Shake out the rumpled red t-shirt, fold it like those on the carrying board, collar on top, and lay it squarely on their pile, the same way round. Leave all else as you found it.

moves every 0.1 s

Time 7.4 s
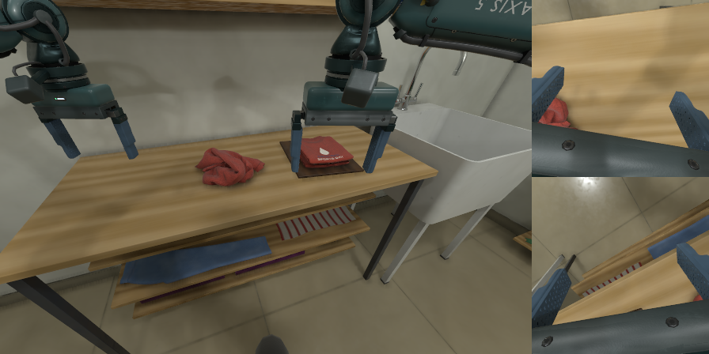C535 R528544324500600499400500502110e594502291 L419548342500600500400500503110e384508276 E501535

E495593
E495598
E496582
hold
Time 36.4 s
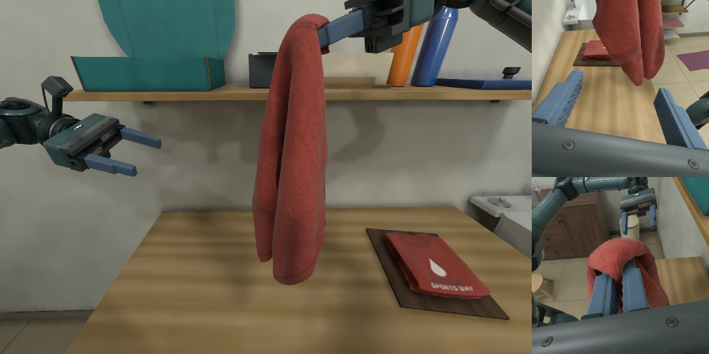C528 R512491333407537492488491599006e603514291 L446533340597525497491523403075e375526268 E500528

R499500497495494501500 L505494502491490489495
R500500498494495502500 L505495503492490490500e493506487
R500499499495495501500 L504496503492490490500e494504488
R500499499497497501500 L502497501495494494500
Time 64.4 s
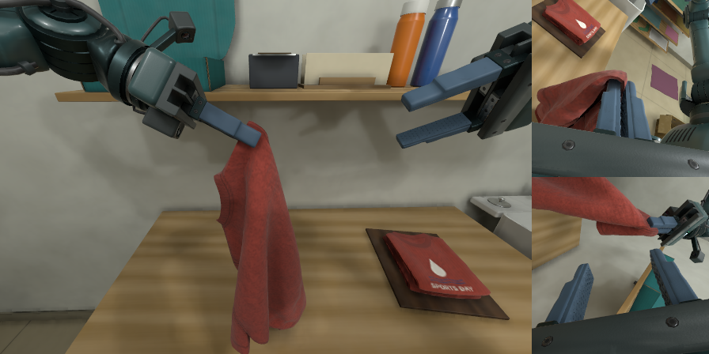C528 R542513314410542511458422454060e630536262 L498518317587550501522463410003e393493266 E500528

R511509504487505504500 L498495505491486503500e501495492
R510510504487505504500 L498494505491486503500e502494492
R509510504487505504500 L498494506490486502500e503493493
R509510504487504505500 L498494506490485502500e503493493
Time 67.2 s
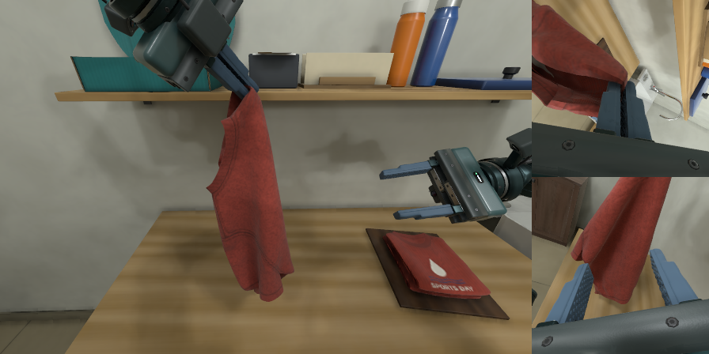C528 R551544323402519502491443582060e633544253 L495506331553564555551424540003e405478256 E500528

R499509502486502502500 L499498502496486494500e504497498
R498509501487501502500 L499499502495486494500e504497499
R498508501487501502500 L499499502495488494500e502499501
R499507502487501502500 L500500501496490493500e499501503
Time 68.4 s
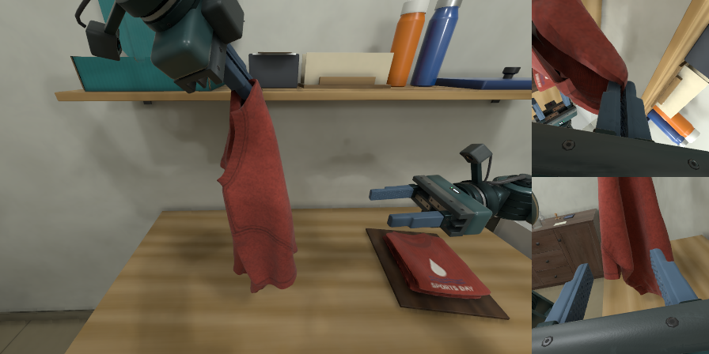C528 R550551324400509501500496600060e632545254 L495505332543562566504426567003e405479258 E500528

hold
hold
hold
hold
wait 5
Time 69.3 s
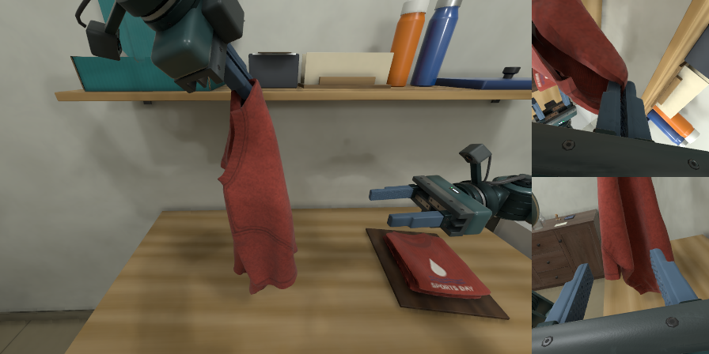C528 R550551324400509501500497600060e632545254 L495505332543562566504426567003e405479258 E500528

L499500500500499500500
R498501499500501500500 L498501500497496500500e501501505
R497501497500503500500 L496503499493493500500e502502509
R496502496500504501500 L494504499491491500500e504500507
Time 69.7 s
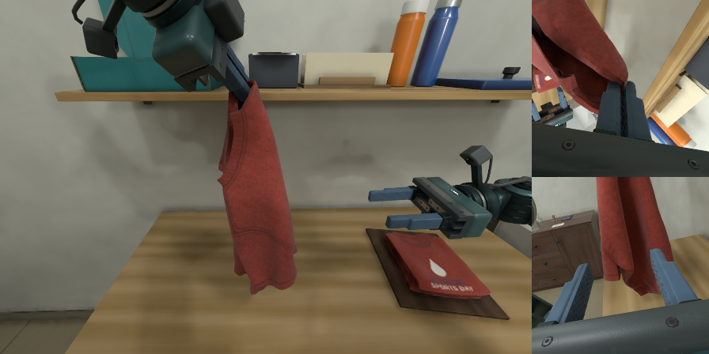C528 R549551324400509502502497600060e633545253 L494506332540565565500429571003e406479260 E500528

R496503495499505501500 L493504499491491500500
R495503494499505500500 L493504499491491501500
R494503493500504500500 L492505499490492501500
R493504493500504500500 L491505498490491500500
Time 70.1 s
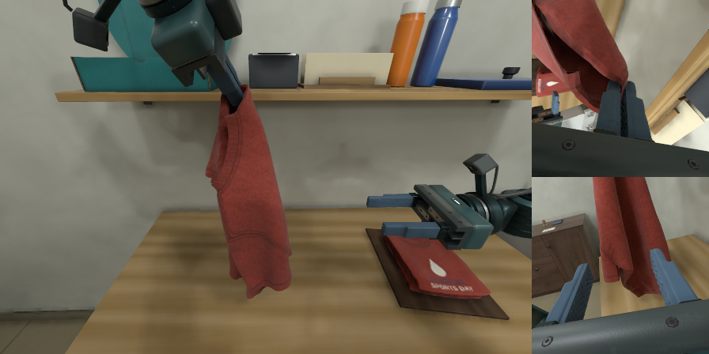C528 R547552321401509509509497600060e634545249 L491507331531574560491440579003e408478261 E500528

R493504492499504500500 L491505499491491500500
R493504491499504500500 L491505498491491501500
R493504491500504500500 L491505498491492501500
R492504492500504500500 L491506498491492500500
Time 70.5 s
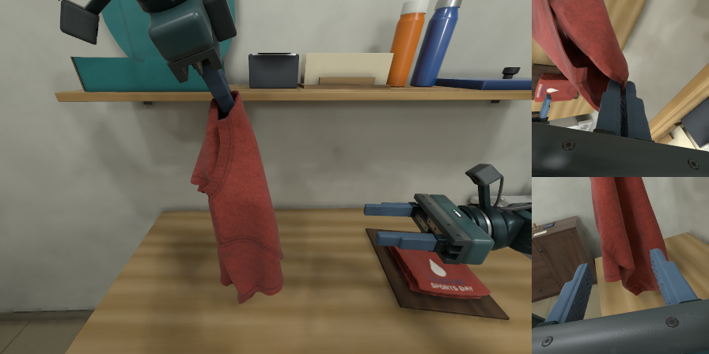C528 R544554318402509515515498599060e634544244 L487510331523582553481451585003e411477262 E500528

R492504491500504500500 L490505499491491500500
R492504491500504500500 L490505498491491501500
R493504491499504500500 L491505498491492501500
R493504492499505500500 L492505498491492500500
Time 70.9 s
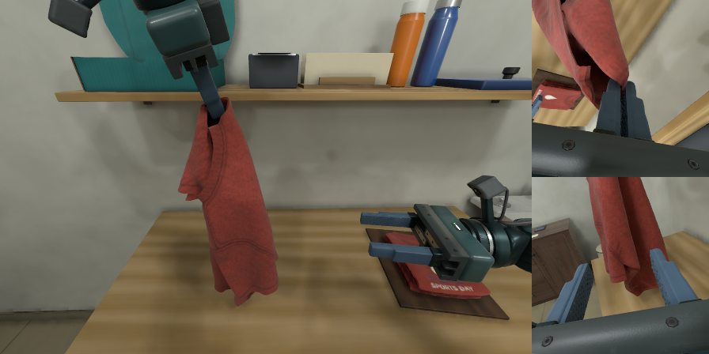C528 R540556313403509522522499597060e635543240 L483512330516589542469464588003e412477263 E500528

R493504492500505500500 L491504498491491500500
R493503493500504500500 L492504498491491501500
R494503493500504500500 L493504498491491501500
R495504494499504501500 L494504498491491501500
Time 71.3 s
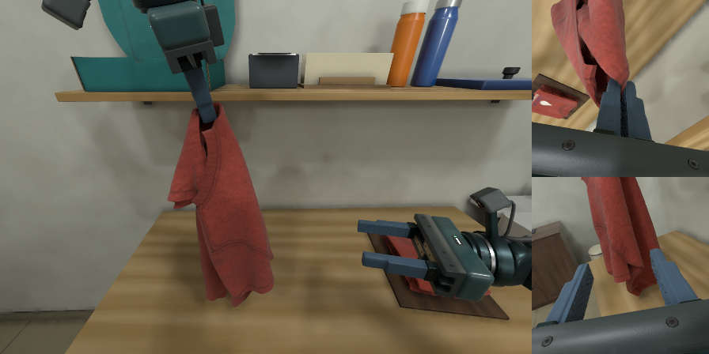C528 R537558310405509529529499596060e635542236 L479514329510594532457475587003e415477265 E500528

R495503495499504501500 L493504498491492500500
R496502496500504500500 L494503498491492500500
R497502496500504500500 L496502498492492501500
L498501498495495501500
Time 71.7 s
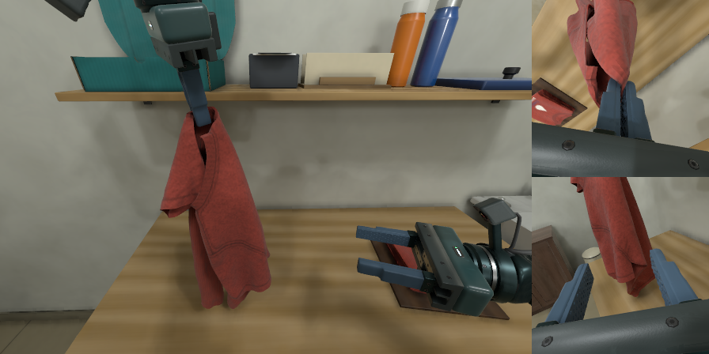C528 R535558309406508534534500594060e635541234 L477515328507597522448485584003e418477267 E500528

L499500499498498500500
L500500500
R499500500
hold
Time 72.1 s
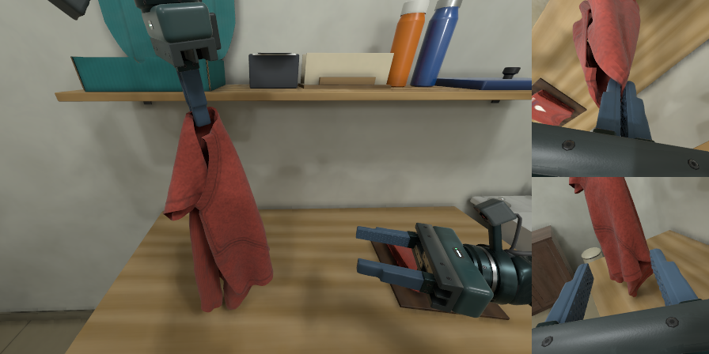C528 R535559309406508534534500594060e635541234 L477515328506598520446486583003e418477268 E500528

R500500500
hold
hold
hold
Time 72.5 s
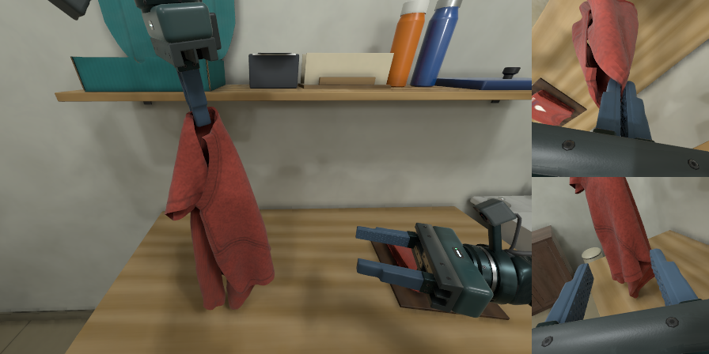C528 R535559309406508534534500594060e635541234 L477515328506598520447486583003e418477268 E500528

hold
hold
hold
hold
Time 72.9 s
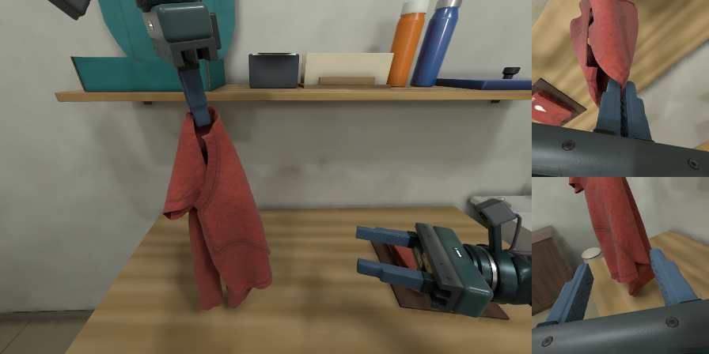C528 R535559309406508534534500594060e635541234 L477515328506598520447486583003e418477268 E500528

hold
hold
hold
hold
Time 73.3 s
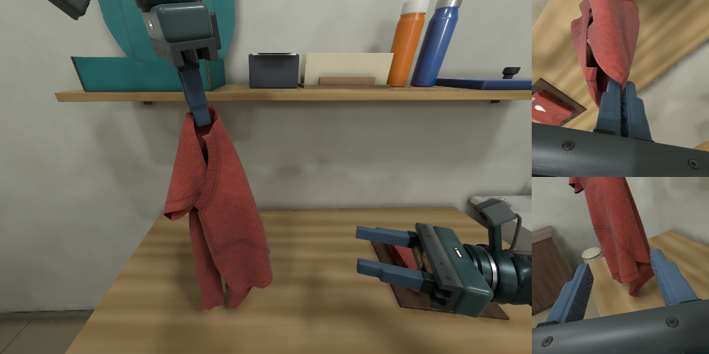C528 R535559309406508534534500594060e635541234 L477515328506598520447486583003e418477268 E500528

hold
hold
hold
hold
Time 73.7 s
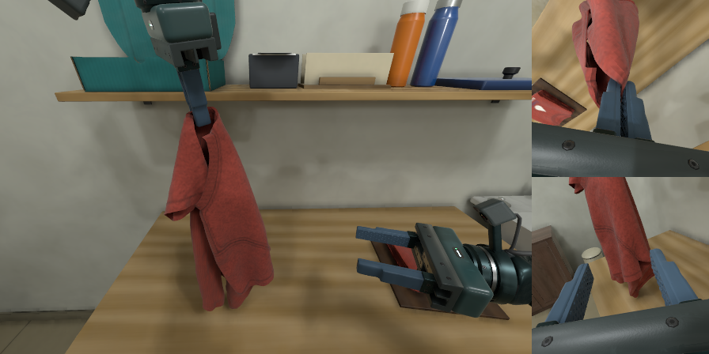C528 R535559309406508534534500594060e635541234 L477515328506598520447486583003e418477268 E500528

hold
hold
hold
hold
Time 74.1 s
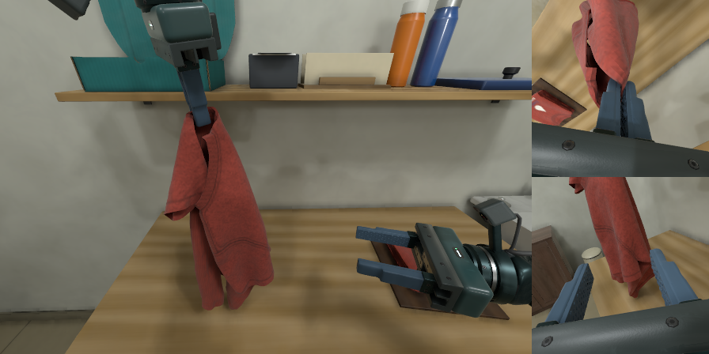C528 R535559309406508534534500594060e635541234 L477515328506598520447486583003e418477268 E500528

hold
hold
hold
hold
hold
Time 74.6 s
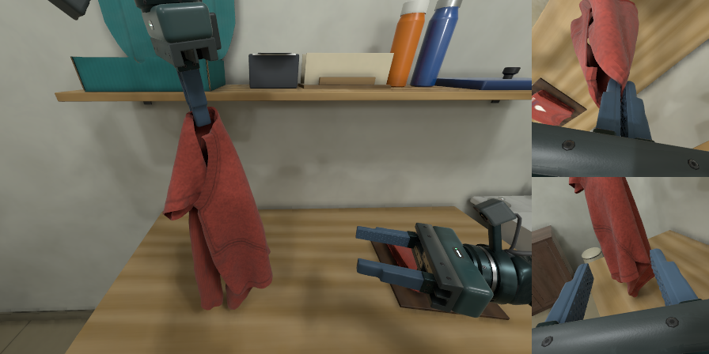C528 R535559309406508534534500594060e635541234 L477515328506598520447486583003e418477268 E500528

L500500500501508501500
R500500500500499500500 L500499500501515503500
R499500501500498500500 L500499499501518503500
R500500502500498500500 L500499499501518503500
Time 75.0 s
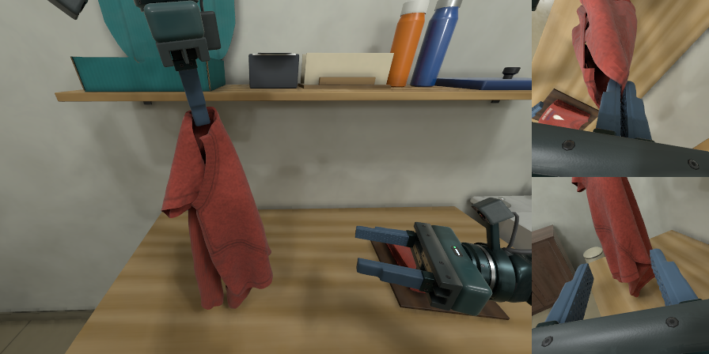C528 R535559309406508533533500594060e635542235 L477515328507598520462484591003e417478269 E500528

L500499498501518503500
R499500501500498500500 L500498498502518503500
R499500502 L501497497502519504500
R500500503500498500500 L501497497501518504500
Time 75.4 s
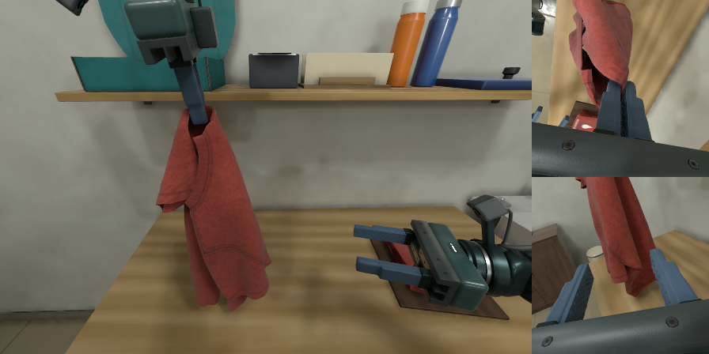C528 R535559310405508530530500595060e635542236 L478514327508598520493480598003e415479270 E500528

R500499504 L501497497501518503500
R500499504500498500500 L501497497502518503500
R499500504 L501497496502518503500e499501500
R500500504500499500500 L502497496501518503500e499500500
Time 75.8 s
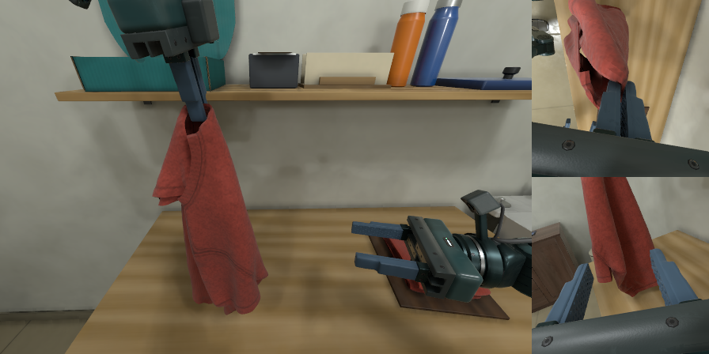C528 R535558311404508528528500596060e635543239 L478513325509598520520478596003e414480271 E500528

R500500504500499500500 L502497496501518503500
R500500504500498500500 L501497496501518503500
R499500504500498500500 L501498496501518504500
R500500504 L501497497502518504500
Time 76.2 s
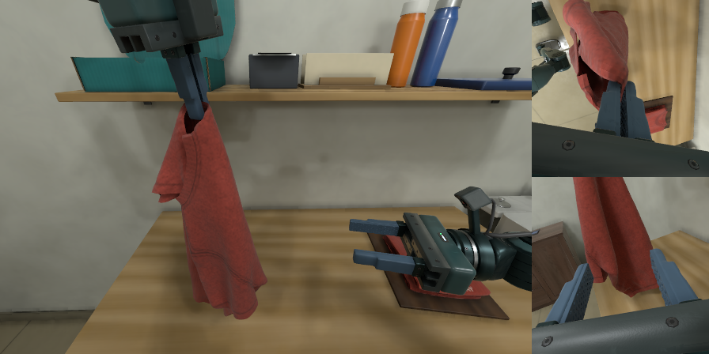C528 R535559313404508526526500597060e635544241 L479512324509598519546479586003e414481272 E500528

R500500504500498500500 L502497496502518503500
R500500504 L501497496501518503500
R499500505500498499500 L501498496501518503500
R500500505 L502498497501518503500
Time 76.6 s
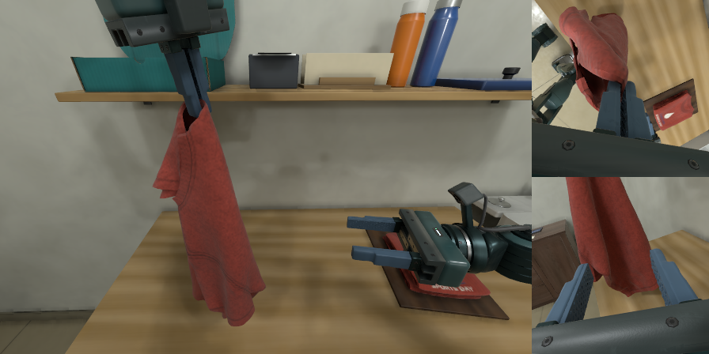C528 R535559315403509523523500597060e634544244 L479511322510598519568479570003e413482274 E500528

R500500504500498500500 L502498496501518504500
R499500504500497500500 L501499497502518504500
R499500505500497500500 L501499497502518503500
R498499505500497500500 L501499498501518503500
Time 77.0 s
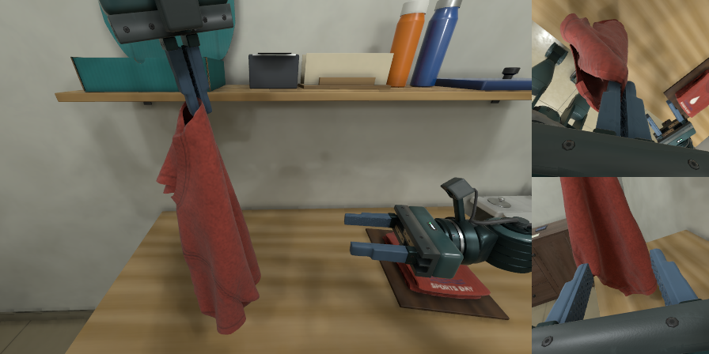C528 R534559317402509519519500598060e634545247 L480510321510598519586482549003e413484275 E500528

R498500505500497500500 L501499498501518503500
R498500506500497500500 L502500497501518504500
R497500507500497500500 L502500497501517504500
R497500507500497500500 L502500498502517504500e502500501
